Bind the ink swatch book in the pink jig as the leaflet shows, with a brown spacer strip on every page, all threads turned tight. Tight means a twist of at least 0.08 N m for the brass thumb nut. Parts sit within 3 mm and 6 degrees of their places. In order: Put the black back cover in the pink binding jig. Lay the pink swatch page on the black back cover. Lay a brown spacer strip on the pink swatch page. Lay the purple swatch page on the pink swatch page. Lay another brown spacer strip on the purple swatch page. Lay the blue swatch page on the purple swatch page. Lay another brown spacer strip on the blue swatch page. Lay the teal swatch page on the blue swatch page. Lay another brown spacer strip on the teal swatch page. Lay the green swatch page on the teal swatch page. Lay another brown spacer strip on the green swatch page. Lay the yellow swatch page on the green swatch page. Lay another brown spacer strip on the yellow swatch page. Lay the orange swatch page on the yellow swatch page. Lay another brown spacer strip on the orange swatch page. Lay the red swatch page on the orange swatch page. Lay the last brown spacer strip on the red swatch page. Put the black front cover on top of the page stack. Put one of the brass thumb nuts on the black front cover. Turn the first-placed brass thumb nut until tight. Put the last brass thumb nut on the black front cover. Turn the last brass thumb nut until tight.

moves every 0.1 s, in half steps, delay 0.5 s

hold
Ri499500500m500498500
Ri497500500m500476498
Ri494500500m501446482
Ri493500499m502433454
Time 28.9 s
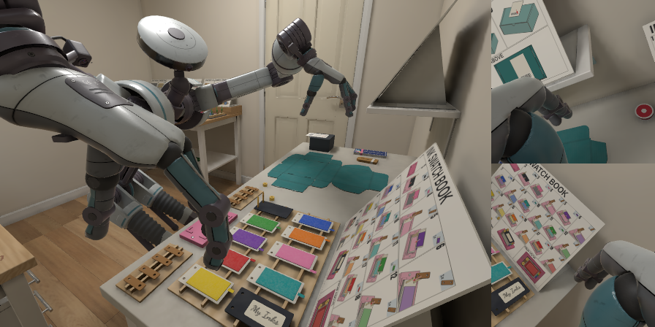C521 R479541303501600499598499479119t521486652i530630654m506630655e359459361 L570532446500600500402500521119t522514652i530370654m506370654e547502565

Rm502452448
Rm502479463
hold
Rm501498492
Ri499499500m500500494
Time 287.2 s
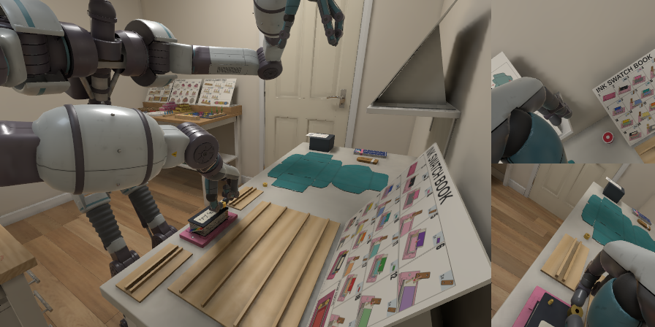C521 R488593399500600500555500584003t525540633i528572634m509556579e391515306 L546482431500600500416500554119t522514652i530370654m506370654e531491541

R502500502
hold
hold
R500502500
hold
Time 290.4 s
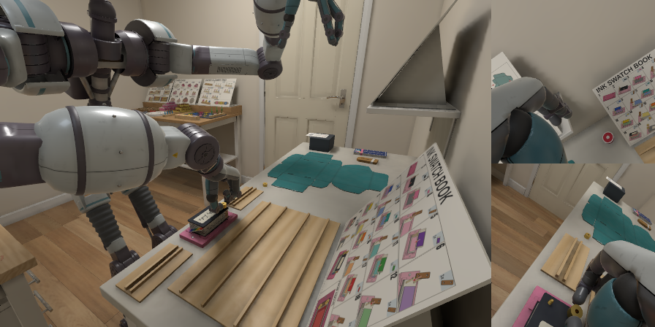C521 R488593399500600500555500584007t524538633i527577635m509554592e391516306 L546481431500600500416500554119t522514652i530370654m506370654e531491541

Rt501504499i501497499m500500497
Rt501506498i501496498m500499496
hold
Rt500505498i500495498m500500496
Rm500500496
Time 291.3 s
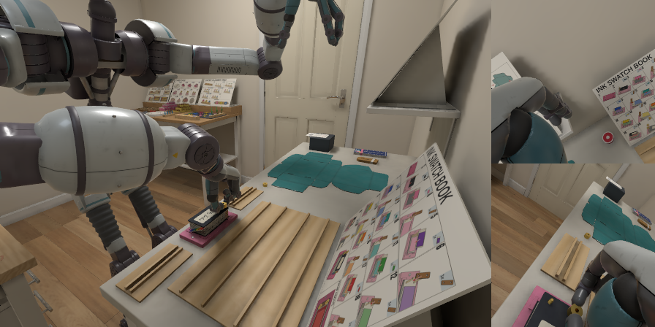C521 R488593399500600500555500584002t525541633i527574635m509554589e391516306 L546482431500600500416500554119t522514652i530370654m506370654e531491541

Rm500501497
hold
hold
Rm500501498
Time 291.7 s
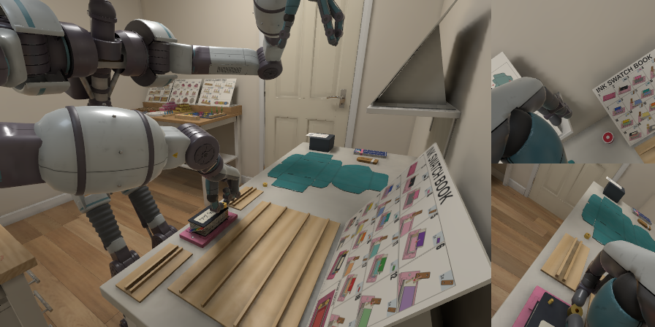C521 R488593399500600500555500584002t524542633i527573635m509554583e391516306 L546481431500600500416500554119t522514652i530370654m506370654e531491541

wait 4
Rt501505498m500500501
Rt500498500i500502500m500500502
Rt500496500i501505500m500500503
Rt496496500i504504500m500500503
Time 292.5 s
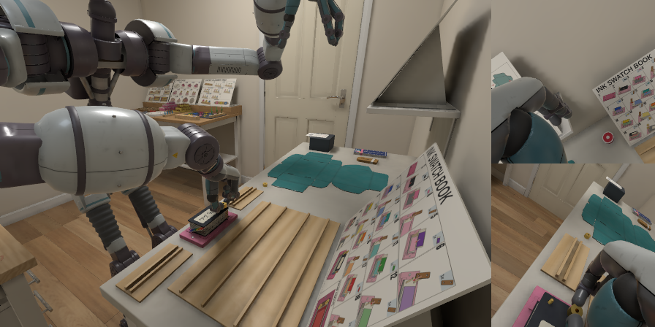C521 R488593399500600500555500584003t524542633i527573635m509556578e391516306 L546481431500600500416500554119t522514652i530370654m506370654e531491541

Rt492499500i508501500m500500503
Rt488503500i510496500m500500503
Rt490505500i509495500
Rt496506500i504494500m500500502
Rt502508499i498493498
Rt506509498i495492497
Rt506506499i495494498m500500501
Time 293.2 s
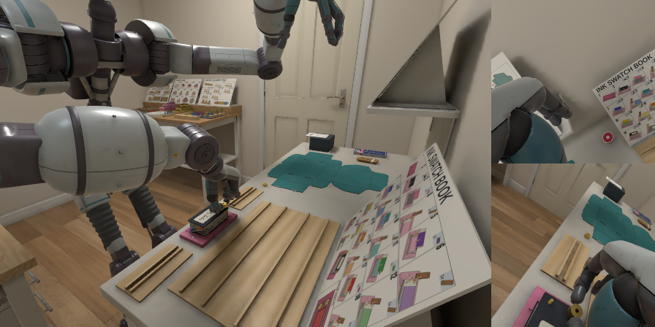C521 R488593399500600500555500584008t521538633i531577635m509556582e391516306 L546481431500600500416500554119t522514652i530370654m506370654e531491541

Rt506504499
hold
Rt507504497i496496497m500500501
Rt507504497i495496497
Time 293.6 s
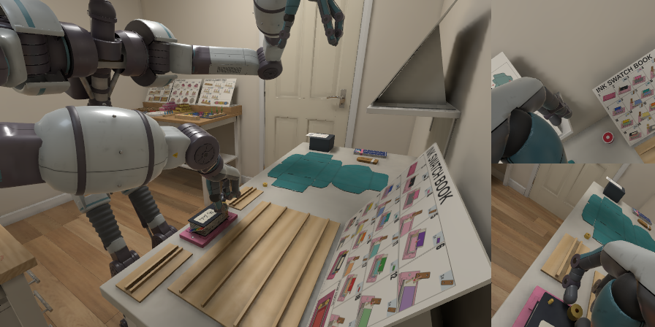C521 R488593399500600500555500584000t512545633i538570635m509556585e392516306 L546481431500600500416500554119t522514652i530370654m506370654e531491541

Rt509504497i495496497
Rt508505497i495495497
Rt508506497
Rt507507497
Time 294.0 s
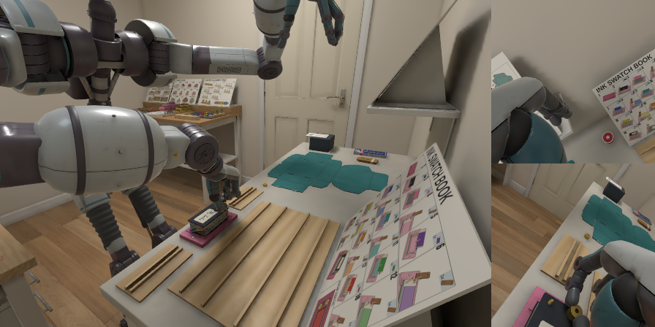C521 R488593399500600500555500584000t515545634i536570635m509556585e391516306 L546481431500600500416500554119t522514652i530370654m506370654e531491541

R500500500t504500499i499501499
Rt502497500i499503500
Rt501496500i499505500
Rt499497500i501504500
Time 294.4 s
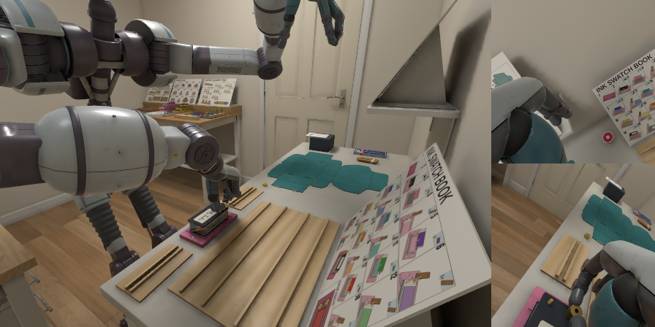C521 R488593399500600500555500584002t521542633i530573636m509556586e391516306 L546482431500600500416500554119t522514652i530370654m506370654e531491541

Rt494499500i506501500
Rt488502500i510497500
Rt487505500i511495500
Rt492506499i507494499
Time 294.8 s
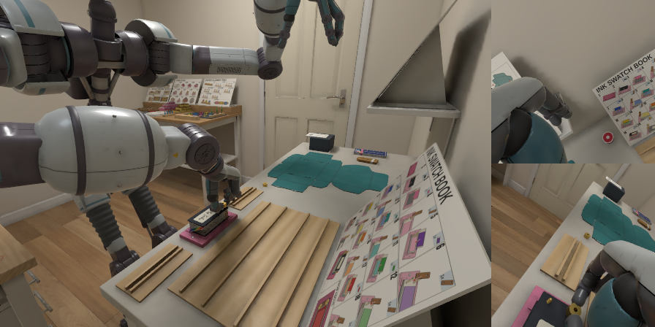C521 R488593399500600500555500584005t525540633i527574635m509556586e392516306 L547482431500600500416500554119t522514652i530370654m506370654e531491541

Rt499507499i501494499
Rt505508498i496492498
Rt507509498i495492497
Rt506505499i496495498
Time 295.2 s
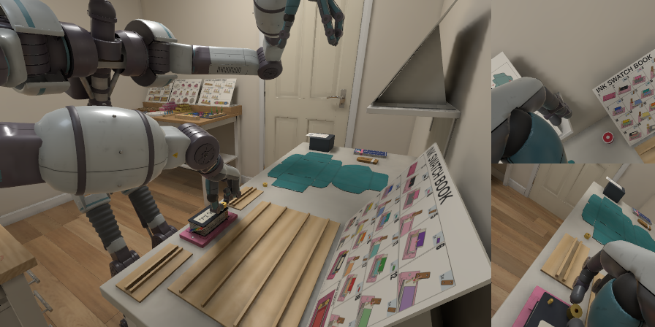C521 R488593399500600500555500584008t519538633i532577635m509556586e392516306 L546481431500600500416500554119t522514652i530370654m506370654e531491541

Rt506504499
Rt507504498i496496497
Rt508504498i496496497
Rt508504497i495496496
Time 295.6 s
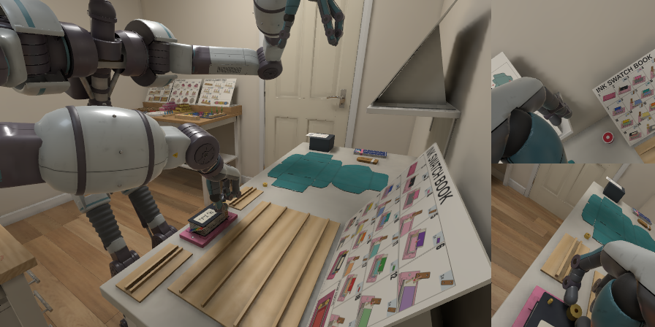C521 R488593399500600500555500584000t513546632i537569634m509556586e392516306 L546481431500600500416500554119t522514652i530370654m506370654e531491541

Rt509504497i495495497
Rt508505497i495495497
Rt508506497
hold
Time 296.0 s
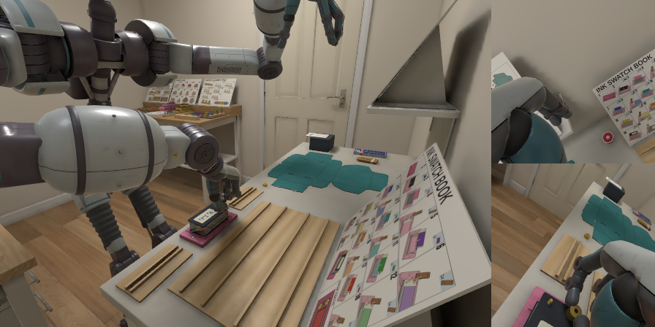C521 R488593399500600500555500584000t515545633i535570635m509556586e392516306 L546481431500600500416500554119t522514652i530370654m506370654e531491541

Rt503498500i500502500
Rt501495500i499505500
Ri499505500
Rt496498500i503503500
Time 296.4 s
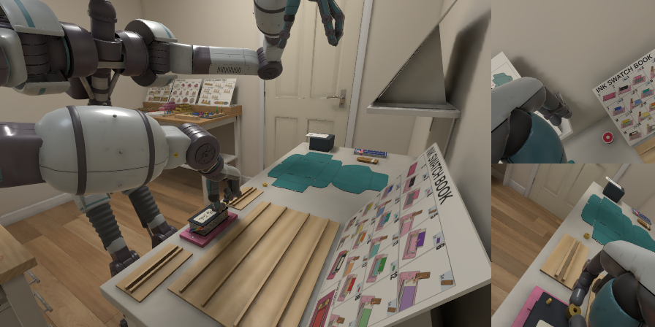C521 R489593399500600500555500584001t521542633i529572635m509556586e392516306 L547482431500600500416500554119t522514652i530370654m506370654e531491541

Rt491501500i509499500
Rt487504500i512496500
Rt490506500i509494500
Rt496506499i503494499
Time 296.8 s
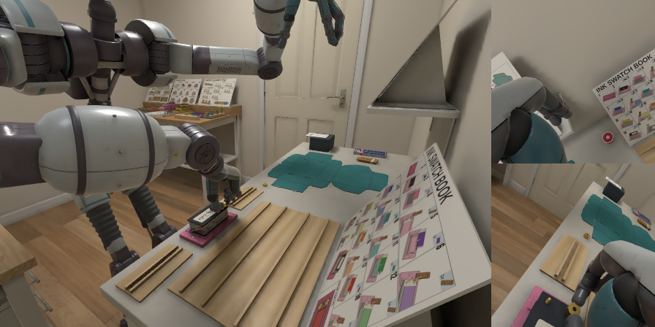C521 R488593399500600500555500584005t525540633i527575635m509556586e392516306 L547482431500600500416500554119t522514652i530370654m506370654e531491541

Rt503508499i498493498
Rt506508498i495492497
Rt506506499
Rt506504499i496495498
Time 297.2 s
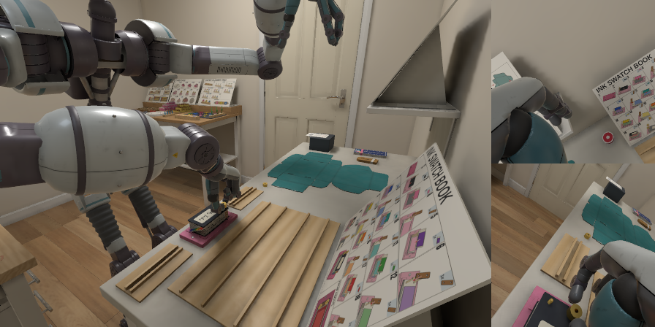C521 R488593399500600500555500584006t516539633i535576635m509556586e392516306 L546481431500600500416500554119t522514652i530370654m506370654e531491541

Rt507504498
Rt508503498i496496497
Rt508504497i495496497
Rt509504497i495496497
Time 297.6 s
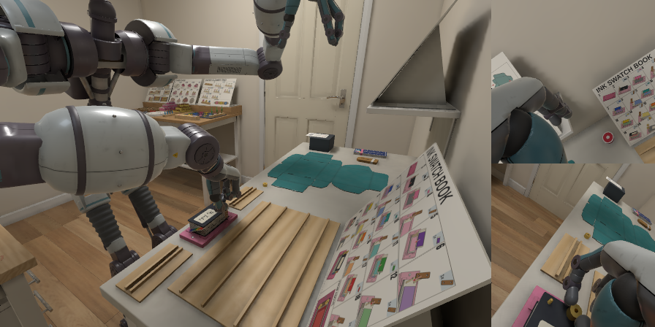C521 R488593399500600500555500584000t513546633i537569634m509556586e392516306 L546481431500600500416500554119t522514652i530370654m506370654e531491541

Rt509505497i495495497
Rt508506497
Rt506506497
Rt503499500i499501500
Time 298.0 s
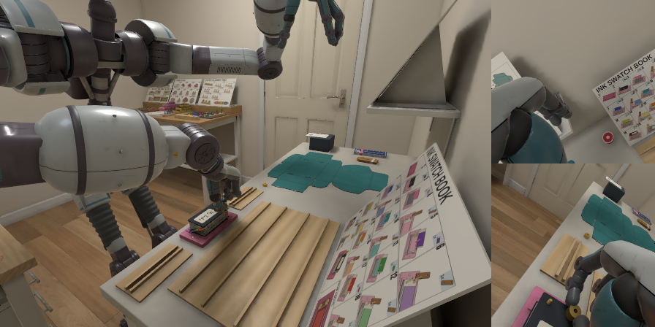C521 R488593399500600500555500584000t515545633i535571635m509556586e392516306 L547482431500600500416500554119t522514652i530370654m506370654e531491541

Rt502496500i499504500
Rt501496500i499505500
Rt498497500i502503500
Rt492500500i507501500
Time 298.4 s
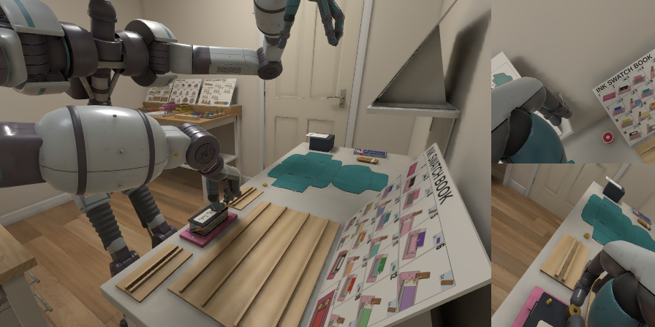C521 R488593399500600500555500584002t523542633i528573635m509556586e392516306 L547482431500600500416500554119t522514652i530370654m506370654e531491541

Rt488503500i511497500
Rt488505500i511495500
Rt493506499i505494499
Rt500507499i499493499
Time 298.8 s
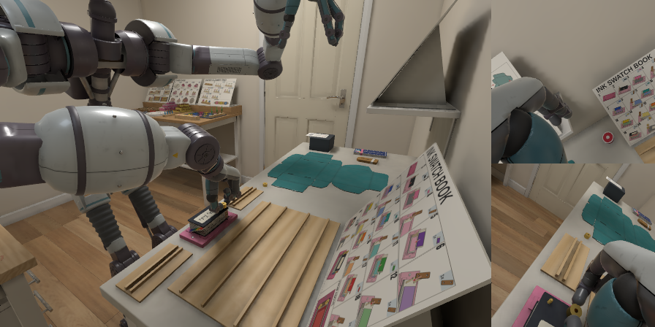C521 R488593399500600500555500584007t526539633i527576635m509556586e392516306 L546482431500600500416500554119t522514652i530370654m506370654e531491541

Rt505509498i495492498
Rt506508498i495492497
Rt506505499i497495498
Rt507504498i497495497
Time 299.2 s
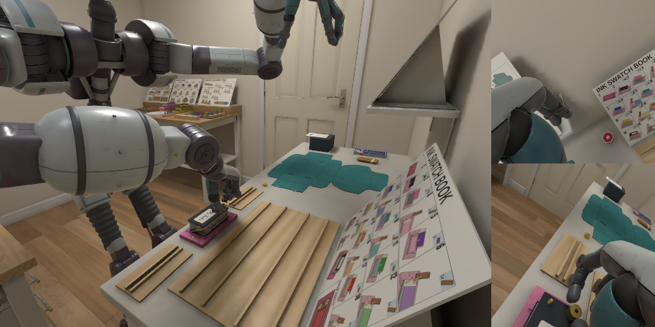C521 R488593399500600500555500584005t514540633i538575635m509556586e392516306 L546481431500600500416500554119t522514652i530370654m506370654e531491541

Ri496496497
Rt508503498i495496497
Rt508504497i494496496
Rt509505497i495495497
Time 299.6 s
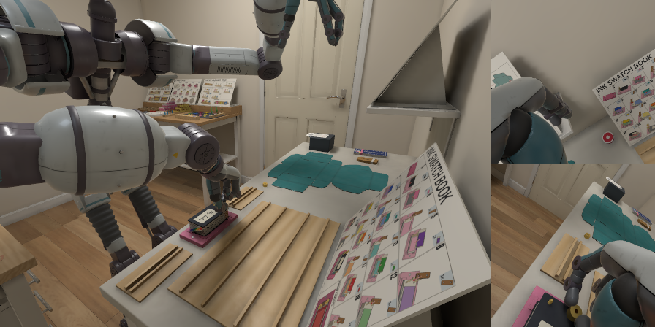C521 R488593399500600500555500584000t513546633i537569635m509556586e392516306 L546481431500600500416500554119t522514652i530370654m506370654e531491541

Rt508506497i496495497
Rt507506497
Rt506507497
Rt502498500i499503500
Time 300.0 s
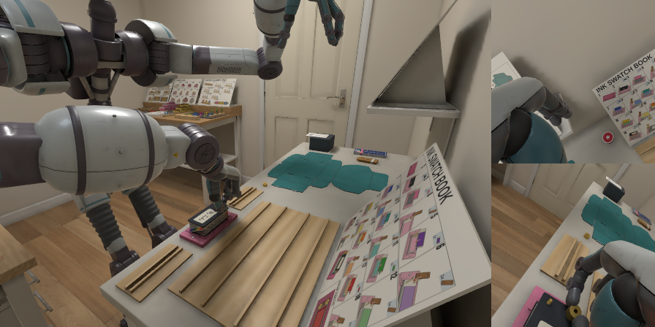C521 R488593399500600500555500584000t516544633i534571636m509556586e392516306 L547482431500600500416500554119t522514652i530370654m506370654e531491541

Rt501496500i499506500
Rt500496500i500505500
Rt495498500i505502500
Rt490501500i510498500
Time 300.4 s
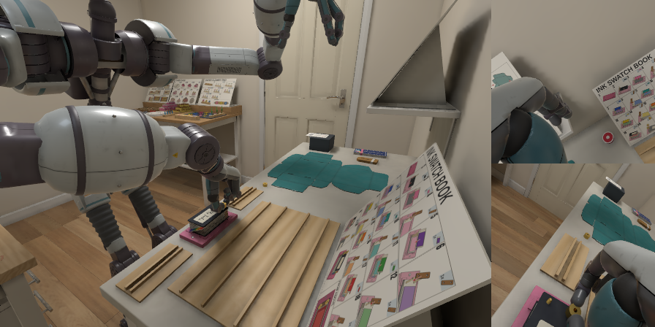C521 R488593399500600500555500584002t523542633i527573635m509556586e391516306 L547482431500600500416500554119t522514652i530370654m506370654e531491541

Rt487505500i511495500
Rt491506499i508494499
Rt498507499i502494499
Rt504508499i497492498
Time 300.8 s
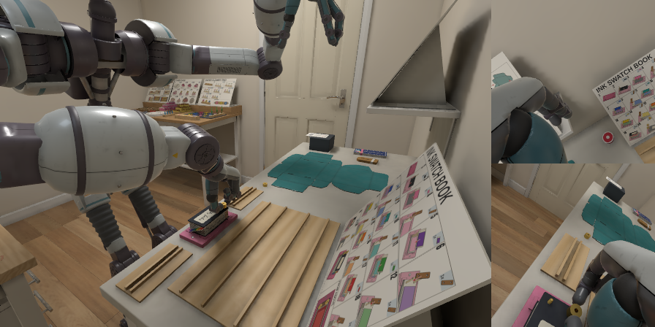C521 R488593399500600500555500584008t525538633i526578635m509556586e392516306 L546482431500600500416500554119t522514652i530370654m506370654e531491541

Rt506508498i495492497
Rt506505499i496494498
Ri496495498
Rt507504498i496496497
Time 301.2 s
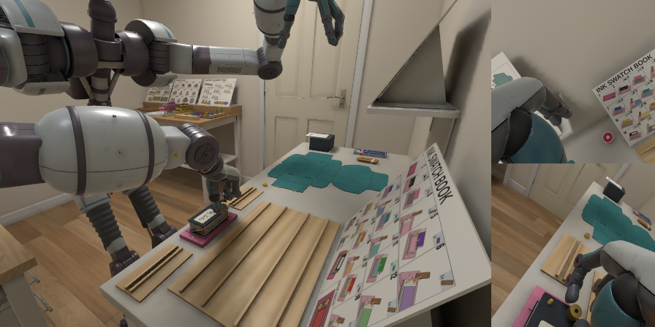C521 R488593399500600500555500584002t512542633i538574635m509556586e392516306 L546481431500600500416500554119t522514652i530370654m506370654e531491541

Rt507504498i495496497
Rt508504497i495496497
Rt509504497i495495497
Rt509505497i496495497
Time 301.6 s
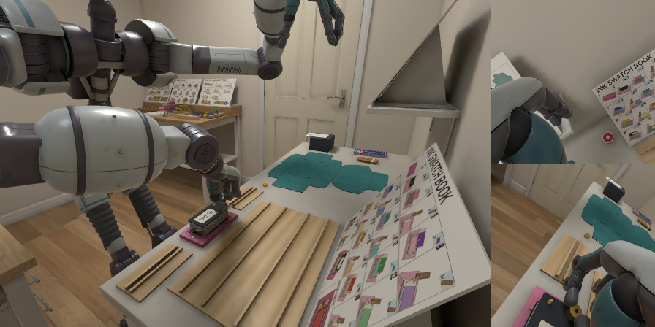C521 R488593399500600500555500584000t514546633i537569635m509556586e392516306 L546481431500600500416500554119t522514652i530370654m506370654e531491541

Rt508506497i497495497
Rt507506497
Rt503499500i499502500
Rt501496500i499505500
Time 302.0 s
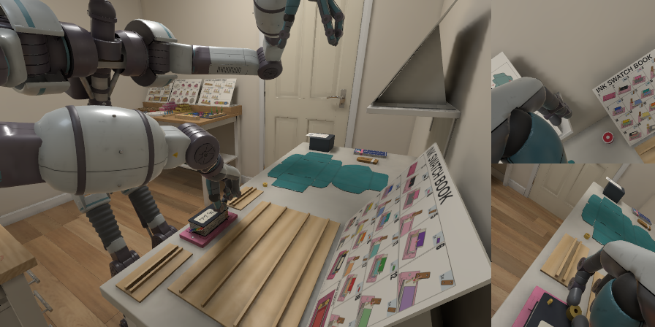C521 R488593399500600500555500584000t517544633i533572636m509556586e392516306 L546482431500600500416500554119t522514652i530370654m506370654e531491541

Rt500496500i499505500
Rt497497500i503503500
R500500500t492500500i508500500
Rt488503500i511496500
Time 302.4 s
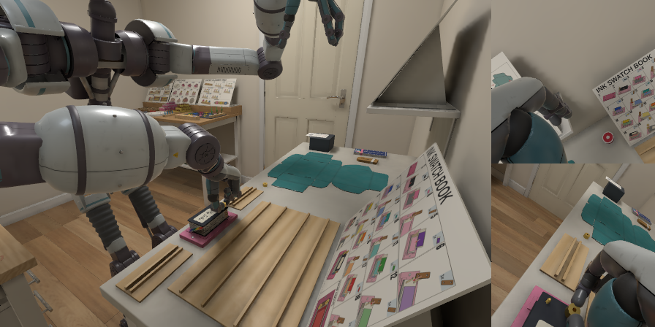C521 R489593399500600500555500584002t524542633i527573635m509556586e392516306 L547482431500600500416500554119t522514652i530370654m506370654e531491541

Rt489505500i510494500
Rt495506499i505494499
Rt502508499i499493498
Rt506509498i495492497
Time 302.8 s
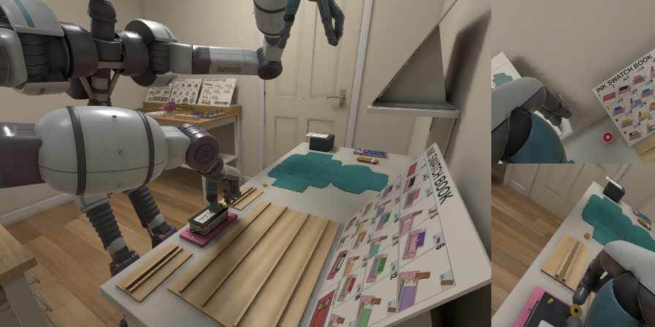C521 R488593399500600500555500584008t524538633i527578635m509556586e392516306 L546482431500600500416500554119t522514652i530370654m506370654e531491541

Rt507506499i495493498
Ri496495498
Rt506504498i496495497
Rt507504498i496496497
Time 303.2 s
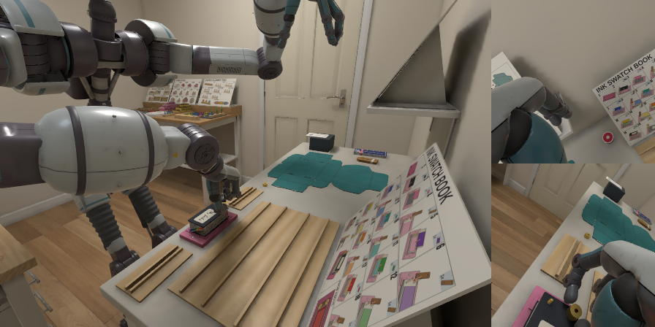C521 R488593399500600500555500584001t512542633i539572635m509556586e392516306 L546481431500600500416500554119t522514652i530370654m506370654e531491541

Rt508504497i495496497
Rt509504497i495496497
Rt509505497i495495497
Rt508506497i496495497
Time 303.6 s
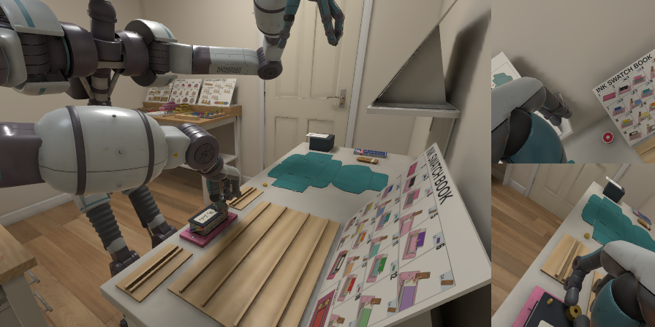C521 R488593399500600500555500584000t514546633i536570635m509556586e392516306 L546481431500600500416500554119t522514652i530370654m506370654e531491541

hold
Rt503500500i499501500
Rt502497500i500503500
Rt501496499i499505500
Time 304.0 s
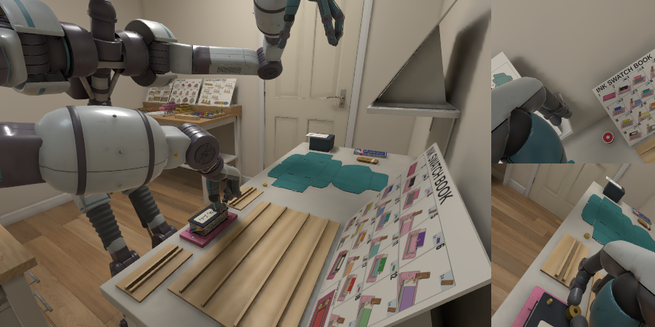C521 R488593399500600500555500584001t519543633i532572635m509556586e392516306 L547482431500600500416500554119t522514652i530370654m506370654e531491541

Rt499497499i501504499
Rt493499500i506501500
Rt488502500i510497500
Rt487505500i511495500
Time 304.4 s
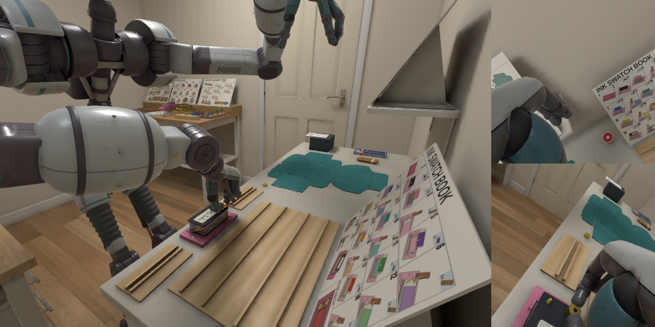C521 R488593399500600500555500584002t525542633i527573635m509556586e391516306 L546482431500600500416500554119t522514652i530370654m506370654e531491541

Rt492506500i507494500
Rt499507499i501494499
Rt505508499i496492498
Rt507508498i495492497
